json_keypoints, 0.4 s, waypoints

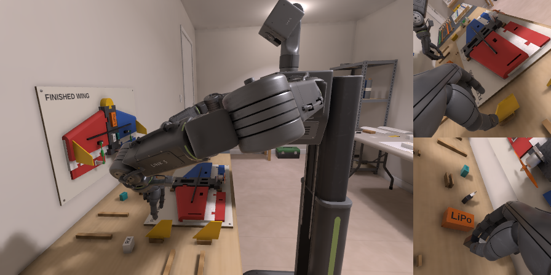R 642 -167 65, 1 0 -100, 70 72 0, 9, tips 13 27 105, 20 47 106, 5 49 105, -8 35 50, -18 34 45. L 470 279 104, 0 0 -100, 0 100 0, 25, tips 13 -13 104, 13 -65 106, 5 -36 62, -9 -34 55, -18 -33 50. Base. Camera 286 770 426, 8 -97 -23, -100 -8 -3
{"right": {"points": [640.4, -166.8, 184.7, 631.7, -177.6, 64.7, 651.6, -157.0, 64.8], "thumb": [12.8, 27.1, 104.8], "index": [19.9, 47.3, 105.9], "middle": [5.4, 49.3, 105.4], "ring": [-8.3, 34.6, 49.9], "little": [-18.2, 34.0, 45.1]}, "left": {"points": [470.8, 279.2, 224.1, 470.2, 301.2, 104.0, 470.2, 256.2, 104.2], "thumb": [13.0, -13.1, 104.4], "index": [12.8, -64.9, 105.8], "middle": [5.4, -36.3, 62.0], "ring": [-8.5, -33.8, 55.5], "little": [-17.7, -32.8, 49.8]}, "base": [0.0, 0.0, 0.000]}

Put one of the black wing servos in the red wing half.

{"right": {"points": [603.8, -134.9, 207.9, 601.7, -147.7, 88.1, 611.0, -130.0, 87.8], "thumb": [14.2, 33.9, 103.2], "index": [19.1, 42.7, 103.8], "middle": [5.0, 47.3, 104.0], "ring": [-8.4, 34.7, 49.8], "little": [-17.9, 33.5, 45.7]}, "left": {"points": [470.6, 279.5, 224.3, 470.1, 301.4, 104.2, 470.1, 256.4, 104.4], "thumb": [13.1, -12.8, 104.5], "index": [12.8, -65.0, 105.8], "middle": [5.4, -37.0, 61.9], "little": [-18.2, -32.8, 49.9]}, "base": [0.0, 0.1, 0.000]}
